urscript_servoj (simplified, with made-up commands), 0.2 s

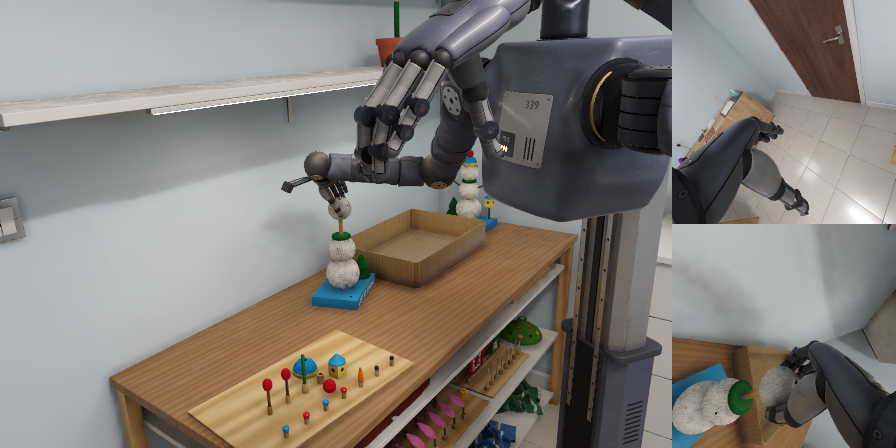R joints -19 46 32 93 -7 -105 63, 210 -717 1046, -44 -14 -89, -16 -96 23, 58, tips 15 8 125, 20 80 126, 4 83 125, -12 76 122, -28 88 110. L joints 89 72 -49 114 82 -98 37, 471 351 1399, 0 0 -100, -100 0 0, 96, tips 15 12 123, 21 -106 124, 4 -106 125, -13 -107 122, -28 -104 102. Torso joints 894. Camera 694 764 1489, -29 -91 -30, -95 32 -5
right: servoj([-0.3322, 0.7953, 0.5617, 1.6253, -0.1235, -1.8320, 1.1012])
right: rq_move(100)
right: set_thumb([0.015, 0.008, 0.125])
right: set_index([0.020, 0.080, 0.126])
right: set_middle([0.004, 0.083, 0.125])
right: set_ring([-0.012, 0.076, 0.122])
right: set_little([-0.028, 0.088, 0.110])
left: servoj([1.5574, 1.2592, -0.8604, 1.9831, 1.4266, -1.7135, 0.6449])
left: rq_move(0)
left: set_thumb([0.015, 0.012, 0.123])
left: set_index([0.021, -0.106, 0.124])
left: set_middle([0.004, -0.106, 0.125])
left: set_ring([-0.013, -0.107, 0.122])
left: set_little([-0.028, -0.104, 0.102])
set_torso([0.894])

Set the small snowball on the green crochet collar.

right: servoj([-0.3142, 0.7634, 0.5142, 1.5631, -0.1477, -1.7671, 1.1471])
right: rq_move(140)
right: set_thumb([0.015, 0.029, 0.123])
right: set_index([0.019, 0.067, 0.124])
right: set_middle([0.004, 0.076, 0.124])
right: set_ring([-0.011, 0.076, 0.122])
right: set_little([-0.028, 0.089, 0.109])
left: servoj([1.5579, 1.2587, -0.8604, 1.9819, 1.4267, -1.7143, 0.6441])
